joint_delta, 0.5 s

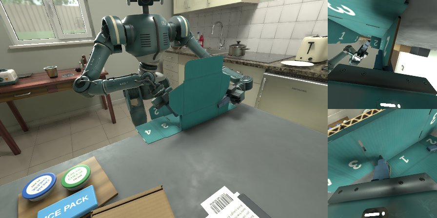R joints 30 40 -55 117 34 -64 68, 447 -88 847, 48 38 -79, -1 90 43, 0. L joints 38 30 -37 63 115 -75 -92, 522 116 867, 0 -95 -33, 100 -1 1, 3. Torso joints 411. Base. Camera 948 -443 1203, -76 44 -47, 52 85 -4

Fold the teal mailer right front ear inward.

R415731545597602627470500 L497497497497495505501498 B500500500
